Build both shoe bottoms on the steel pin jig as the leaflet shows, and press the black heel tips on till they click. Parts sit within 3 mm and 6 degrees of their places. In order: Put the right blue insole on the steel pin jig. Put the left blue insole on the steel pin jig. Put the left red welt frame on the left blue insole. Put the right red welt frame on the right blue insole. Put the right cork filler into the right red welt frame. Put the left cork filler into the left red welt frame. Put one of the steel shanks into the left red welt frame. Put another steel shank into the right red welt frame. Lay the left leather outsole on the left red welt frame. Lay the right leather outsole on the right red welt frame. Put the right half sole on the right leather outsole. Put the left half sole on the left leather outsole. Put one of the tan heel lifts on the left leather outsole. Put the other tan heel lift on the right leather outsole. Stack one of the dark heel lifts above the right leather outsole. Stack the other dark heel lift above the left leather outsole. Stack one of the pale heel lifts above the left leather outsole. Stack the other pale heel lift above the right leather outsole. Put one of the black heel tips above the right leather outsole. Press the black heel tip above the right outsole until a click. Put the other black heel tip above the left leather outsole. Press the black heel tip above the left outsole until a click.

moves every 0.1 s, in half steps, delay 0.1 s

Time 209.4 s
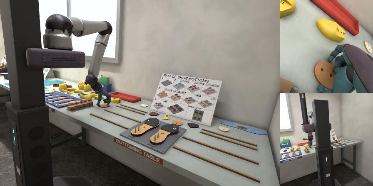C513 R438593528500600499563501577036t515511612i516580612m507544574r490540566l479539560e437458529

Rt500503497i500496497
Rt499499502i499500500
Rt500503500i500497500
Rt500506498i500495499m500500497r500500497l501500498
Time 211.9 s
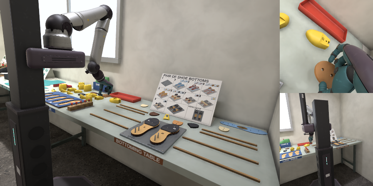C513 R444570522500600499553501585033t516515608i516579608m507545562r490543556l478542551e445434516

R580496392502444502500
R580500390502444502500
R581500388500444502500
R581500388500444500500
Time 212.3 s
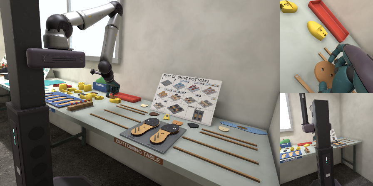C513 R458569504500600500523500597033t516515608i516579608m507545562r490543556l478542551e462434500

R577500387500444500500
R573500386500446502500
R569498384500446502500
R566498381498448502500
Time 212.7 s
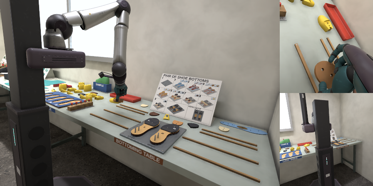C513 R472569485501600500490500600033t516515608i516579608m507545562r490543556l478542551e472437489

R562498380498448500500
R558500379498450500500
R556500379500450500500
R554500378500450502500
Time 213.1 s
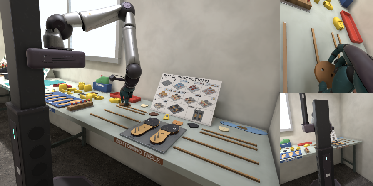C513 R483569464501600500460501592033t516515608i516579608m507545562r490543556l478542551e478444480

R554500378500450502500
R554500378498450500500
R554500378498450500500
R553506382498450500500
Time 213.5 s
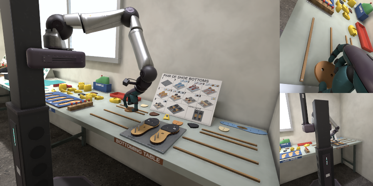C513 R493569443500600500435500576033t516515608i516579608m507545562r490543556l478542551e483452471

R549516392500454500500
R534542423500468500500
R517562457
R503554484
